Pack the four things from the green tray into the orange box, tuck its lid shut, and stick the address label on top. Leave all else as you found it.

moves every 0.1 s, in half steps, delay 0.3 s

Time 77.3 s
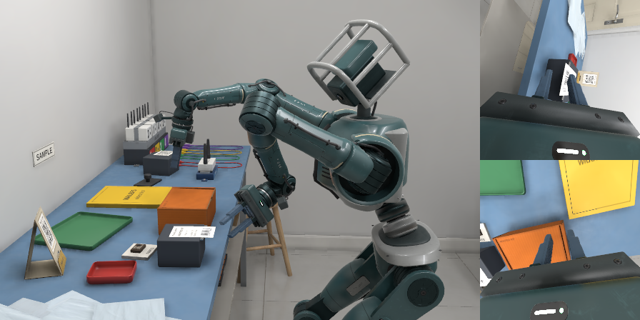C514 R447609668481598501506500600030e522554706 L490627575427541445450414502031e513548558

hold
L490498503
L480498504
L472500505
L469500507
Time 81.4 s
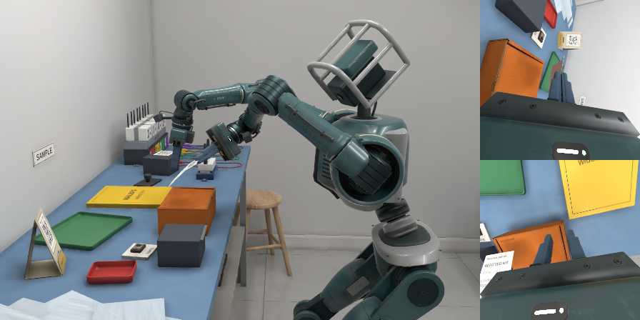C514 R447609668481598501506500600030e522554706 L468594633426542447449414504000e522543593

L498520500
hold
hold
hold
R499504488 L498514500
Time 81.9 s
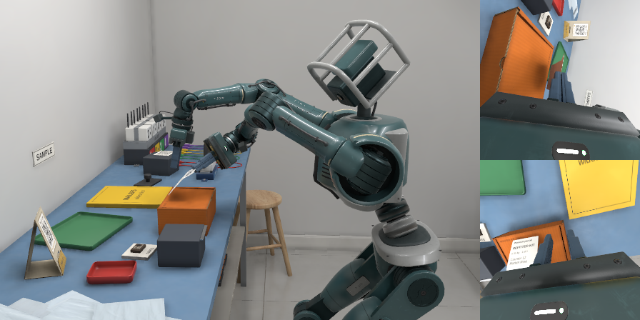C514 R447609668481598501506500600030e522554706 L466604643425542448449414504000e520554602

R500508474 L500528500
R498516454 L506536499500498500500
R498524434 L512538499
R498528420 L518540498e490524505
R498532416500502500500 L520538498e488528501
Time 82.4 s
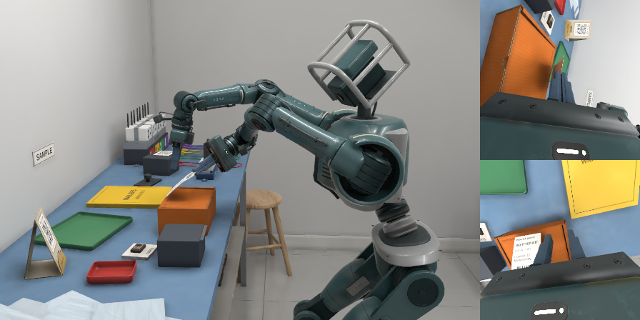C514 R447610665481598501506500600030e522554704 L466607643425542448449414504000e519555603

R498540432 L516536498500500500500e490526503
R498546456 L512534499e490526503
R498540480 L510530501e492524503
R499532492 L508526501e494520499
R500524500 L506514499e496512500
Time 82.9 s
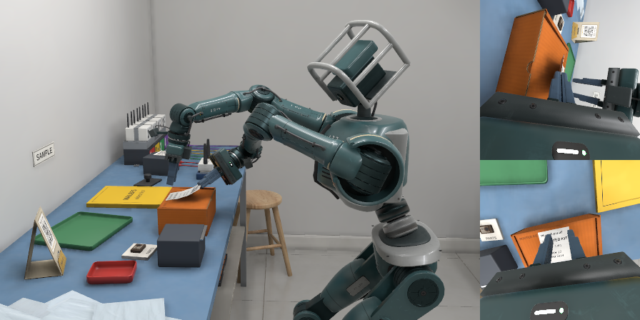C514 R446619645481598501507500600030e516558691 L470617643426541448450414503000e517562604

R500518502 Le498504500
hold
R500504500 L500504500500500498500
hold
hold
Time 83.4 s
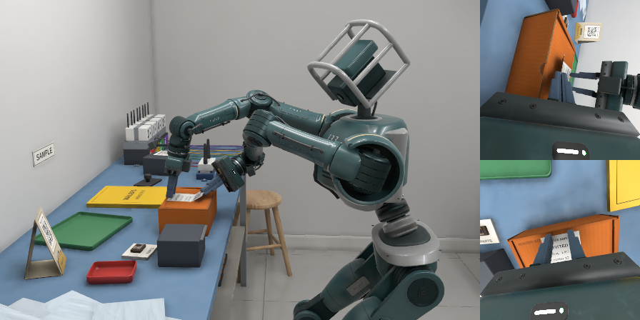C514 R446627643481598501507500600030e515562689 L471622643425541448451413504000e516566604

R500504500500500500500 L500504500500500498510
L500504500500500498508
L500502500
hold
L504498500502500498500
L512494499504504496500
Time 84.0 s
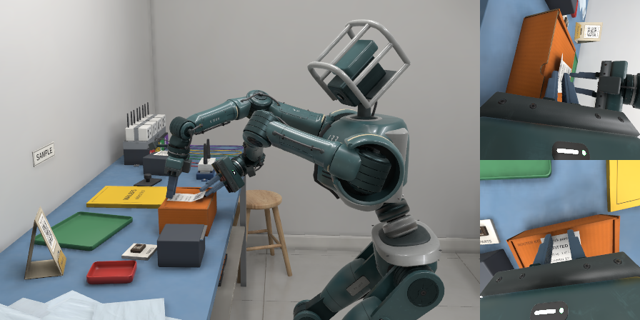C514 R446627643480598501507500600030e515562689 L471622643425540448450413504006e516566604

L522492498506510495500
L524492498509514493500
L526496500511516491500
L524502498513518489500
L522506498513520489500
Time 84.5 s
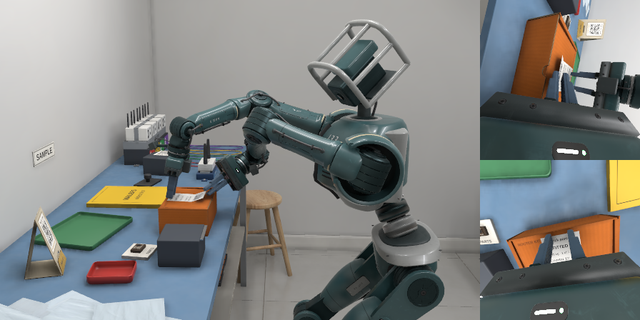C514 R446627643480598501507500600030e515562689 L475621643424544453448415504006e515563602

L520506498513520489500
L518508500513520489500
L514516501515520489500
L508522499517522488500
L504528500517520488500
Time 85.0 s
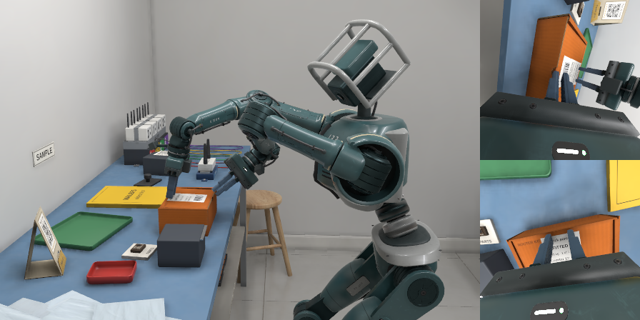C514 R446627643480598501507500600030e515562689 L481622642422557474440420504006e512558591

L500530500515518489500
L496530500515516489500
R508506499500500498500 L492526499511514491500
R522506498500500496500 L488518499506508495500
R538508498499500492500 L490510501
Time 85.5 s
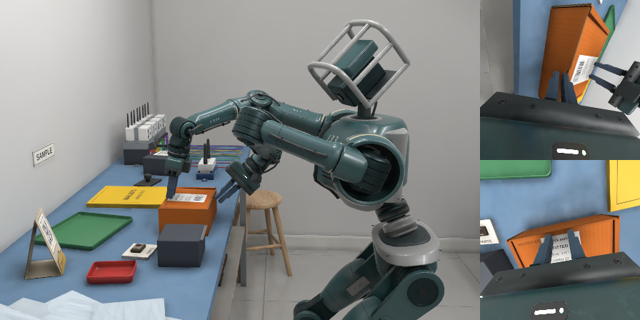C514 R446627643480598501507500600030e515562689 L483629642426567498433426505006e508559578

R548508497499500490500 L492504501502500500500
R556508495499500488500
R560508494499500488500
R558508494499500488500
R558508494499500488500
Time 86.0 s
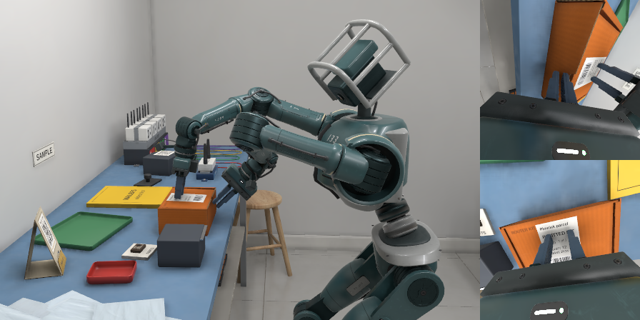C514 R454627642485599501507500600030e516560692 L481632642428569505431428505006e506562572

R554508495499500488500
R546508496499500490500
R530506497
R516506500
hold
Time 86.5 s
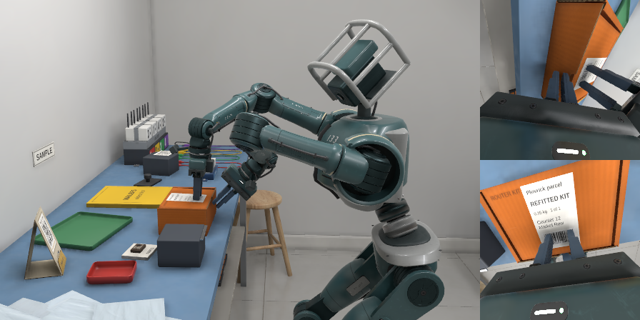C514 R468628641494600501507500600030e518557697 L481632642428569505431428505006e506562572

hold
hold
R500494500 L504494500
R498480502 L512484499500500500503
R492454505 L522470494
R493442515500500502506 L523462486500500500509
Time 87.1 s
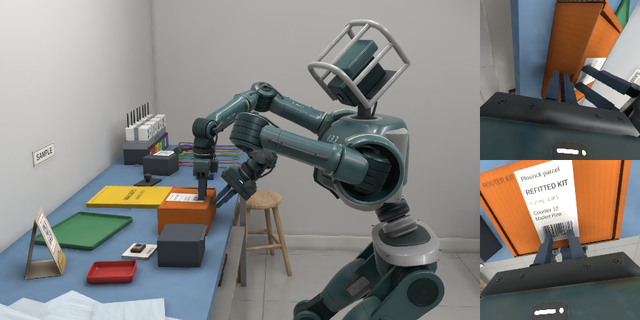C514 R471628641495600500507500600030e519556699 L481632642428569505431428505006e506562572

R495444537501500506500 L515458466
R496454561501500508511e533472547 L503456449500500498512
R497460579501500510500 L498452436
R498462585501500512505 L495452430500500500511
R498466583501500514500 L496454432
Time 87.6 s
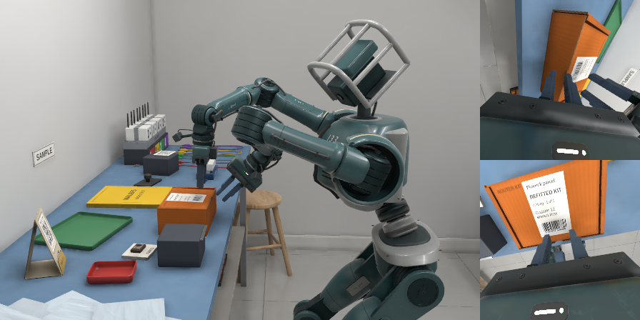C514 R470617645494600501507500600036e522551702 L485623638428569505431428505017e508557567

R499470572501500512500 L496460442500500500503
R499478554501500508500 L498470458
R499486532 L498482474
R500494516
R500498504500500500503
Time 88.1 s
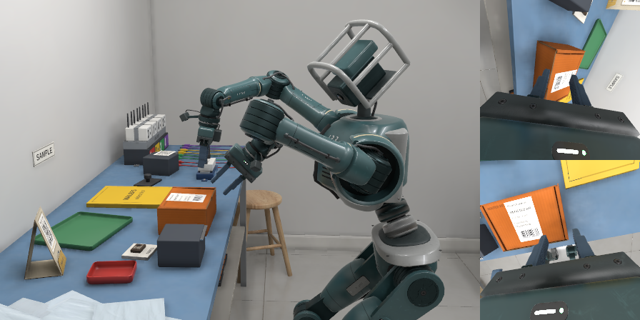C514 R470607667482598501507500600048e533547719 L484611620429570505430428505040e514550545

L500500500
hold
hold
hold
hold
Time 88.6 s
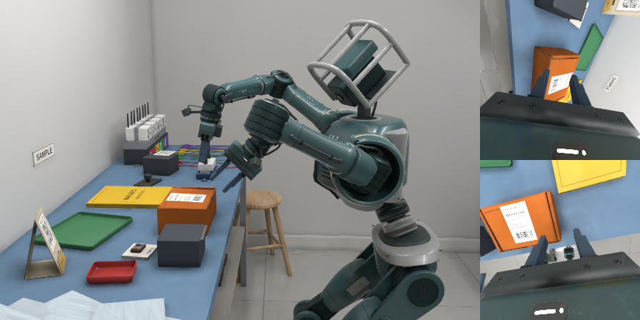C514 R470605671481598501507500600051e535547722 L484608617429570505430428505040e515550542

hold
hold
hold
hold
hold
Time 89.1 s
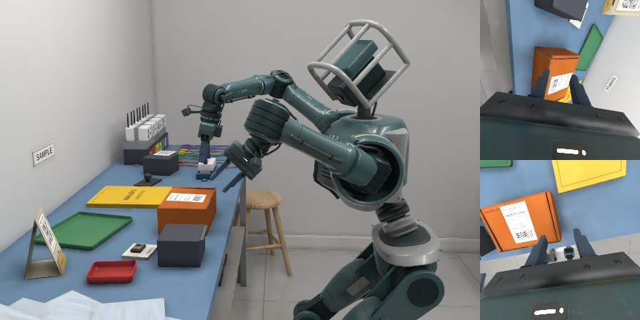C514 R470605671481598501507500600051e535547722 L484608617428570505430428505040e515550542

hold
hold
hold
hold
hold
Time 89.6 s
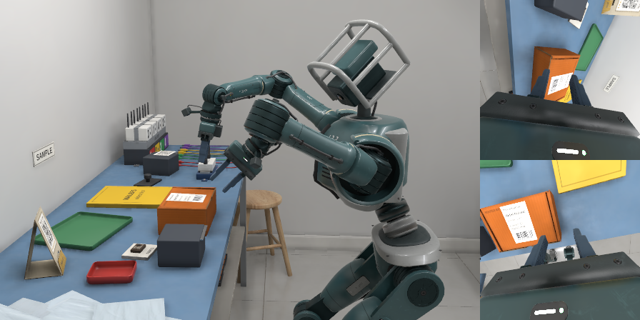C514 R470605671481598501507500600051e535547722 L484608617428570505430428505040e515550542

done
